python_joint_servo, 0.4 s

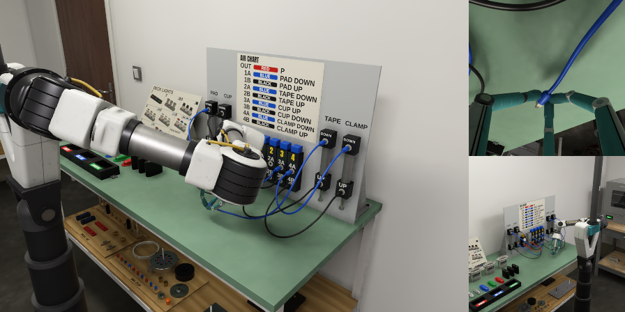R joints 59 57 -74 110 97 -72 -143, 471 -156 52, -17 46 -87, -98 -20 9, 8, tips 0 -15 199, 5 7 197, -4 6 197. Torso joints 495. Base. Camera -223 -933 668, 67 63 -38, 69 -72 1
arm.servo_j([1.037, 0.987, -1.292, 1.922, 1.693, -1.254, -2.502])
arm.gripper.move(0.008)
arm.move_thumb(0.000, -0.015, 0.199)
arm.move_index(0.005, 0.007, 0.197)
arm.move_middle(-0.004, 0.006, 0.197)
torso.move(0.495)
base.move(0.000, 0.000, 0.000)

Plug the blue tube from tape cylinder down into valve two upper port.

arm.servo_j([1.047, 1.037, -1.271, 1.994, 1.670, -1.219, -2.346])
arm.gripper.move(0.004)
arm.move_thumb(0.000, 0.003, 0.193)
arm.move_index(-0.007, -0.008, 0.190)
arm.move_middle(0.010, -0.006, 0.190)
